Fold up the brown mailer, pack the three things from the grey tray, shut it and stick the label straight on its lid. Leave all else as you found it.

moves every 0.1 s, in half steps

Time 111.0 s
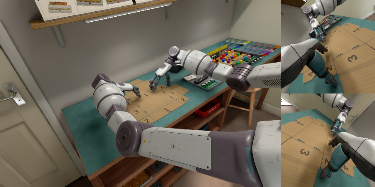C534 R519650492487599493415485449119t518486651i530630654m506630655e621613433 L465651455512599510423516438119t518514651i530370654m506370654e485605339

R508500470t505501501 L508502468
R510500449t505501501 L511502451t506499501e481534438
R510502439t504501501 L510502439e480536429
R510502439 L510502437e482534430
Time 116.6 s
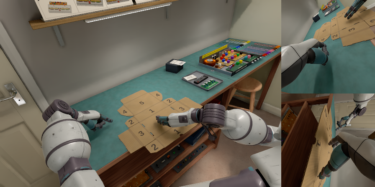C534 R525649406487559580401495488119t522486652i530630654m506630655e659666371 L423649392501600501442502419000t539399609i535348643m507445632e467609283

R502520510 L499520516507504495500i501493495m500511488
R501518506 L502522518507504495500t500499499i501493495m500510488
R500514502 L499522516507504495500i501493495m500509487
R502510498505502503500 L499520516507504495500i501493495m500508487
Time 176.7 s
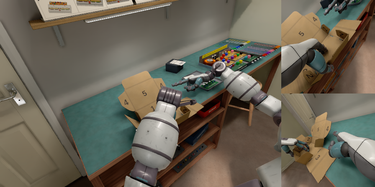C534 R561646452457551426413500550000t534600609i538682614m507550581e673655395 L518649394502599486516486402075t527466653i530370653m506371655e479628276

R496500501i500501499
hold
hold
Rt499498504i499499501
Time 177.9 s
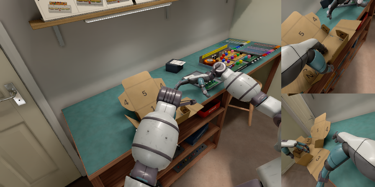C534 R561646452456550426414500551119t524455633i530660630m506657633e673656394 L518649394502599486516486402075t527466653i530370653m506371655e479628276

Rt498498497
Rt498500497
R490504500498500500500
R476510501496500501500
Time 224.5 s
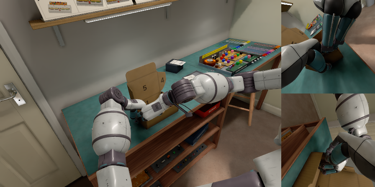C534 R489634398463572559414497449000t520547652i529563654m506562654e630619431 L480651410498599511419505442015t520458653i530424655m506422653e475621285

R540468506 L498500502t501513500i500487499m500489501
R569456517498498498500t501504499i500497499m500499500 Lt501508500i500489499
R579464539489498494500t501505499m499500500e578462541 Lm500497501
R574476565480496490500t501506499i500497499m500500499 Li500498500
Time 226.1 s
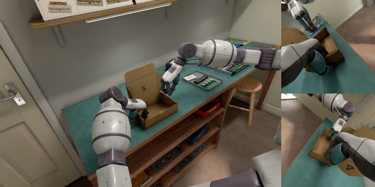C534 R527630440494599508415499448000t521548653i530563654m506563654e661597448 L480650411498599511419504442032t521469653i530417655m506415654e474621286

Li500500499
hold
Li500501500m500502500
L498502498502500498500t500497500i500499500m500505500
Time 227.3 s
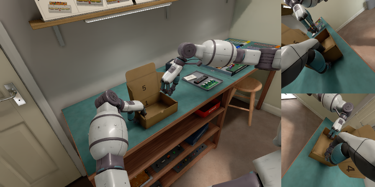C534 R527630440495599508414500448000t521548653i530563654m506563654e661597448 L478651409503599515419511442004t522451649i530427652m506426652e475622283

Lt502482494i500516495m500508498
Lt502479492i499518494m500510497
Lt502478491i500519493m500511496
R500502502 Lt502477491
R499508504500498500500 Lt503476490i500520492m501512495
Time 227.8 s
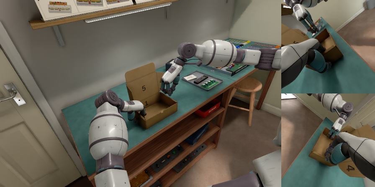C534 R527630440495599508414500448000t521548653i530563654m506563654e661597448 L478651409503599515419511442003t522452650i530429653m506428653e475622284

R497514507
R497520507
R499522506
R501522504
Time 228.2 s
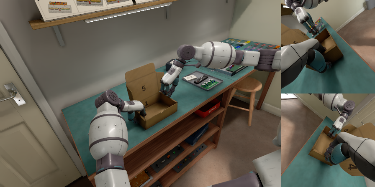C534 R526633442495600508415500448000t521548653i530563654m506563654e661598447 L478651409503599515419511442003t523452650i531429653m506428653e475622284

R500518502502498500500
R500522500e500500500
R500530502
R503536504
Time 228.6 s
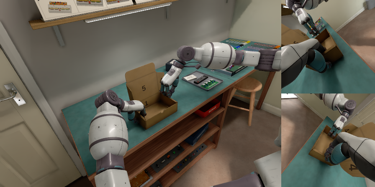C534 R526634442494599509415499447000t521547653i530561653m506563654e660598447 L478650409503599515419511442003t523452650i531429653m506428653e475622284

R503540504
R505544503i500502501
R505546505t501503499 Lt501476490i498519492m500512494
Rt501503499
hold
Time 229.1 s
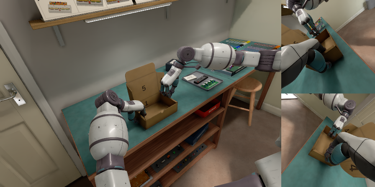C534 R525634441493599508415499447000t520546653i530559653m506563654e660599447 L478650409503599515419511442003t522452650i530429653m506428653e475622284

Rt501503499
Ri501504501
Rt501503499
hold
R507532503504500499500t501502499i500504502 Lt501482494i499514494m501511494
R506508501511500504500 L499504504498500502500t500489497i499510496m501509495
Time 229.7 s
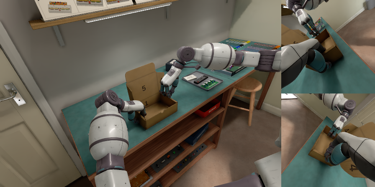C534 R525635441493599509415499447000t520546653i530560652m506563654e660599447 L478650409503599515419511442003t522452651i530429653m506428653e475622284

R497484484518500511500 L501504504497500505500t499495499i500506498m501507496
R480464459524498520500 L503502504495498507500t499497500i500504499m500505498
R460454433527498523500t501503499i501500500 L504500499494498509500t499498499i500502499m500503498
R448468415527498523500t501507498i500497498m500499499 L504502497494498509500t499499499m500502499
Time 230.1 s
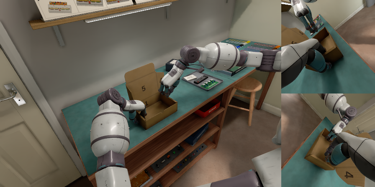C534 R523630437484596521416497446000t520547652i530563654m506563654e662599447 L479651410499599512419506442005t521455652i530429653m506429653e474621285

R442488406527498523500t501506499i500497499 L504504499495498507500t500499500i500501500m500501500
R442500404529500521500t501504499m500499500 L502504502495498505500t500498500m500502500
R442508404528500519500t500499500i500500501m500501501 L502502502497500505500
R440514404530502516500e429546471 Lm500501500
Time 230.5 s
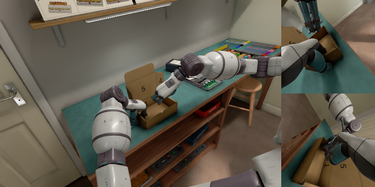C534 R508627415468585542416495445000t521549652i531564654m506562654e651607443 L479651409493599508420499441006t521456652i529429654m506429653e474620286

R437518409529502514500 L500504500500500500500m500501500
R430520418527502513500t501502500i500498499
R429522441518502509500t501503500
R434522468i499498499 Lt500498500
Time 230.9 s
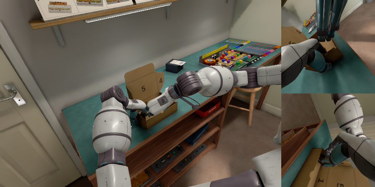C534 R494630399462573557416498446000t520548652i531563654m506563654e634616435 L479651409493599508420499441006t521456652i529429654m506429654e474620286

R453518491502500502500t501501500i499499499
R478510500
Lm500502500
Ri500499500
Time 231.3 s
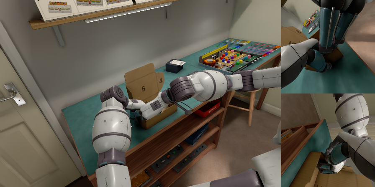C534 R488632398462572558416498446000t520549652i530564654m506563654e628617433 L479651409493599508419499441007t521456653i529429654m506429654e474620286

Lt500497499
Rt501501500i500498500
hold
R498502502
hold
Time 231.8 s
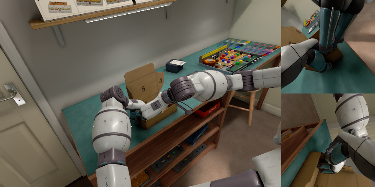C534 R488632398461572557416498446000t520548653i530564655m506563654e629617433 L479651409493599508419499441006t521456653i529429654m506429654e474620286

Rt501502500
hold
hold
R503502504500498500500
R505504503
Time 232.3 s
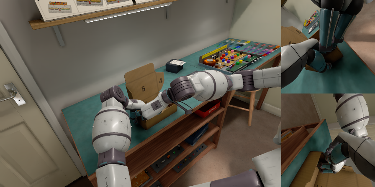C534 R488632398461572557416498445000t520549653i530564655m506563654e629617433 L479651409494599508419499441006t521456653i529429654m506429654e474620286

R503508504500498500500
R500514500
R500516500
R500522500i500497499m500499500
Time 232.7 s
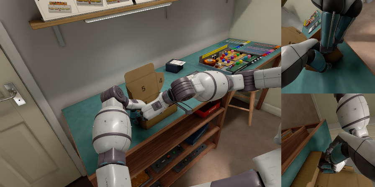C534 R488633398460572557417497445000t520549653i530563655m506563654e630618433 L479651409493599508419499441006t521456653i529429654m506429654e474620286

R500528502
R500534502
R501536504m500499500
R501540504
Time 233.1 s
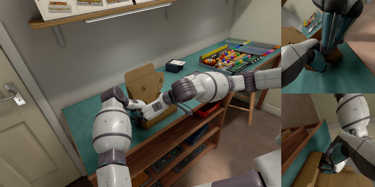C534 R488633398459571557417496445000t520548653i529562654m506562654e631619432 L479651409493599508420499441006t521456653i529429654m506429654e474620286

hold
Rt501502499i501500500
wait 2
Lt500499500m500501500
Lt500499500i500499500m500501500
Lt500501500m500499500
hold
Ri501500500 Lt500502500i500498500m500498500
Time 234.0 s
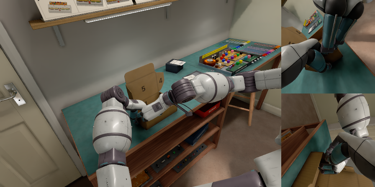C534 R488634398458571557417496445000t520547653i529562654m506562654e631619432 L479651409493599508419499441008t520457653i529428654m505428655e474620286

Rt501502499
Lt500505500i500494500m500495500
Lt501507500i500490501m500492500
Li500489501
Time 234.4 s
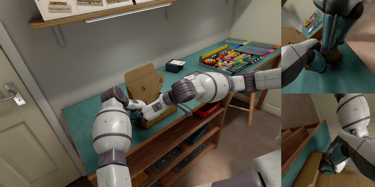C534 R488634398458571557417496445000t520547652i529562654m506562654e631619432 L479651409493599508419499441018t520461653i529423654m505423655e474620286

Li501490501
Li501493501
hold
hold
Rt501502500 Lm501500499
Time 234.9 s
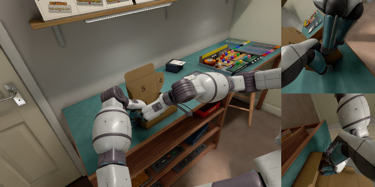C534 R488634398458571557417496445000t520547652i529562654m506562654e631619432 L479651409493599508419499441027t521465653i530415654m505418655e474620286

Li500499500
hold
Li500500501m500501500
hold
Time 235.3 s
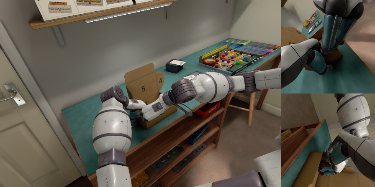C534 R488634398458571557417496445000t520547653i529562654m506562654e631619432 L479651409493599508419499441028t521465653i530416655m506417654e474620286

Ri501500500 Li500501501m500502500
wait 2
R501530506 Lt500498501i500505500m500501500
R501526506e501496504 Lt500497501i500508500m499500500
R501518504 Lt500496500i500508499
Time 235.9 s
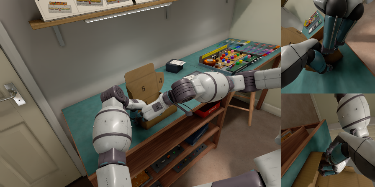C534 R488634398459571557417496445000t520548653i529563654m506562654e631618433 L480651409494599508419500441024t521463654i530419656m506418655e474620286

R501510504 Lt500495500i500505499
R498502502 Lt500495500
R500496500499498496500 Lt500496500m501500500
R502494500t501506498i500495498m500499499 Lt500495500
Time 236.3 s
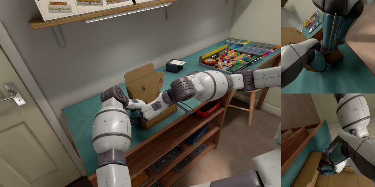C534 R488633398460572557417498444000t520548653i530564655m506562654e630617433 L479651409494600508419500441019t521458654i530420655m506418655e474621286

R504494501t502510497i500492497m500497498 Lt500499500i499504499m500501500
R504498501t501505499i500496499m500499500 Lt500496498i499506498m500502499
Rt501500500i500499500m500500501 Lt501493498i499508498m500503499
Ri499500500m500502501 Lt501490497i500508498m500503499
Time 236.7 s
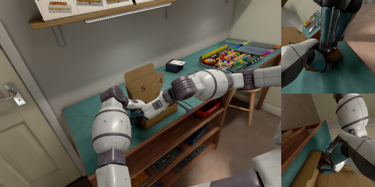C534 R489632398460572556417498444000t520549652i531563655m506561654e630616434 L479651409494599508420500441016t521458653i530423655m506420654e474620286

Rm500502500
hold
Lm500501500
Rt501502500i500499499 Li500505499
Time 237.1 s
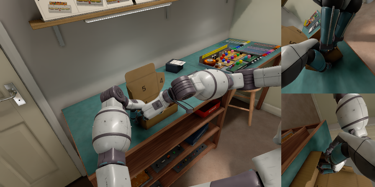C534 R489632398460572556417498444000t520548652i530563654m506563654e630616434 L479651409494599508420500441010t521454652i530425654m506422654e474620286

Lt501489497i500507498m500502500
Lt502478492i500514495m500506498
Lt504469486i499520492m501509496
Ri500498500
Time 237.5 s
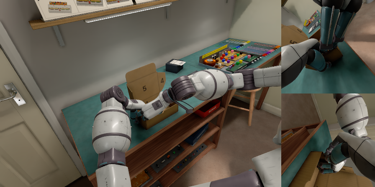C534 R489632398460572556417498444000t521549653i530564654m506563654e630616434 L479651409494600508420500441004t521451652i530427654m506425653e474620286

Lt504470486i499521491m500507497
hold
hold
R498502502500502500500 Lt504473488i500519493
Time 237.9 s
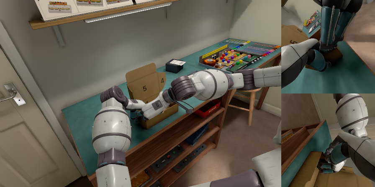C534 R489632398460572556417498444000t520549653i530563655m506563654e630616434 L479651409494600508420500441003t521450652i530427654m505425653e474620286

R498504502500504500500 Lt503480492i500515495m501504499
Lt502486495i500510497m501502499
Lt501490497i499508498m500501500
Lt501492498i499506499m500501500
Lt501494498i499505499m499500500
Lt501495499i500503499
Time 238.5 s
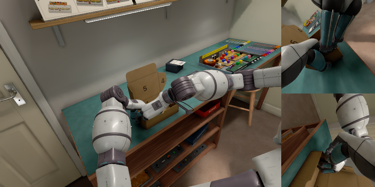C534 R489632398461572557416498446000t520549653i530564655m506563654e630617433 L479651409494599508420499441006t521452652i530428654m505424653e474620286

Lt501496499
R500502502500502500500 Lt501496499i500502499
R502502502500506500500 Lt501497499m501500500
R502504502500506500500i499497499m500498500
R500512502
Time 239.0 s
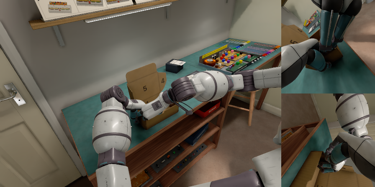C534 R489633398462572558415497448000t521549653i530564655m506563654e630618433 L479651409493599508420499441006t521452653i530427654m506424653e474620286

R500518502
R501524504i500497499
R501530504t501503499i501499499m500501499 Lt501498499
R501534506 Li500502500
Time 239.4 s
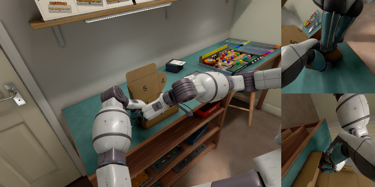C534 R489633398461572558415496448000t520548653i529563654m506562654e630619432 L479651409493599508420499441007t521453653i530427654m506424653e474620286

R501538506m500501500
hold
hold
Rt501502500 Lm500499500
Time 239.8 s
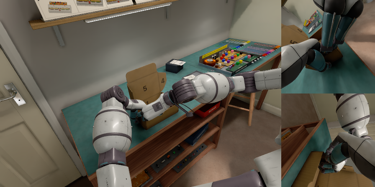C534 R489633398461571558415496448000t520548653i529563654m506563654e631619432 L479651409493599508420499441007t521453652i529427655m506424653e474620286

Ri501500500 Lt500497499
hold
Rt501502499
Lt501498499
Lt500499500i500501500
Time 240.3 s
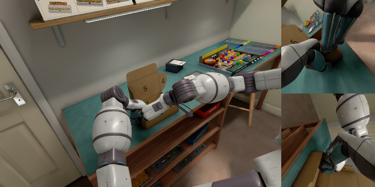C534 R489633398461571558415496448000t520548653i529563654m506563654e631619432 L479651409493599508420499441007t520453652i529427655m506423653e474620286

Lt500501500i500499500
Lm500499500
Lt500501500i500498500m500498500
Lt500501500i500498500m500498500
Rt501501500 Lt500503500i500496500m500496500
Lt500508500i500492500m500495500
Lt501508501i500492501m500496501
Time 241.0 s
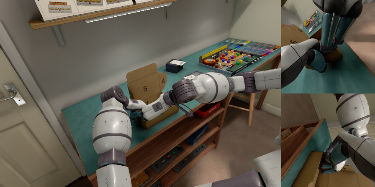C534 R489633398461571558415496448000t520548653i529563653m506563654e631619432 L479651409493599508420499441015t520457652i529424654m506419653e474620285

Lt501507501i501492501m500499501
Ri501501501 Li501494501
Lm500502500
Rt501502499i501501500 Lm500502500
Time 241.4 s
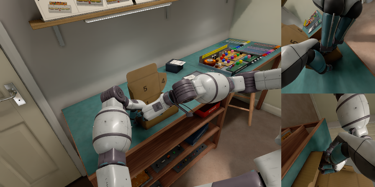C534 R489633398461571559415496448000t520547653i529562654m506563654e631619432 L479651409493599508419499441025t521464653i530418654m506418654e474620285

hold
hold
Li500498501
hold
R501532506 Li500499501
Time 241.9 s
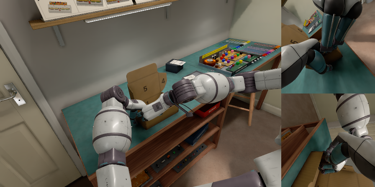C534 R489633398461571559415496448000t520548652i529563653m506563654e631619432 L479651409493599508419499441024t521464653i530418655m506419654e474620286

R501512504
R507490503
R534472507
R565458518500500498500t502513496i500491497m500496498 Li499499500
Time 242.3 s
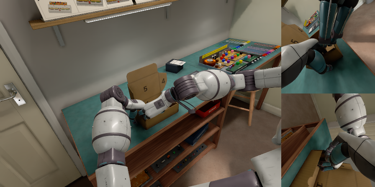C534 R494630399463572558414498448000t520549652i530564654m506563654e632618433 L479651409494600508419500441024t521464653i530418655m506419654e474620286

R578464541491500494500t504526490i499483493m501492496e573462538
R573478567480498490500t504529487i499481491m501491495e584452542
R564486585473498489500t503520492i499486494m501495497e588450540
R560492588471498487500t503512495i501491496m500497498
